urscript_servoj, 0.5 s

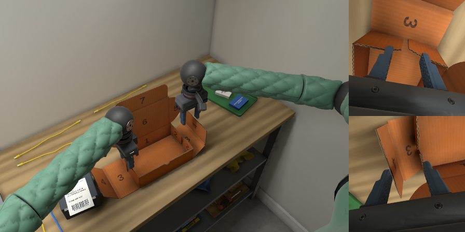R joints 24 59 -34 113 62 -95 50, 645 -427 150, 0 1 -100, 22 97 1, 52. L joints 62 11 -86 87 62 -86 -24, 710 -166 82, 0 0 -100, 98 -17 0, 45. Torso joints 863. Base. Camera 184 150 920, 48 -51 -72, -72 -69 1
servoj([0.4166, 1.0381, -0.5893, 1.9730, 1.0862, -1.6497, 0.8669]) # right
rq_move(134) # right
servoj([1.0810, 0.1981, -1.5056, 1.5217, 1.0859, -1.5030, -0.4235]) # left
rq_move(150) # left
set_torso([0.863])
set_base([0.000, 0.000, 0.0000])

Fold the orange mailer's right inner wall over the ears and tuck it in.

servoj([0.1317, 1.1953, -0.3647, 1.8707, 1.4504, -1.2502, 0.5777]) # right
rq_move(129) # right
servoj([1.0768, 0.1979, -1.5079, 1.5132, 1.0859, -1.4978, -0.4293]) # left
rq_move(149) # left
set_base([0.000, 0.000, 0.0003])
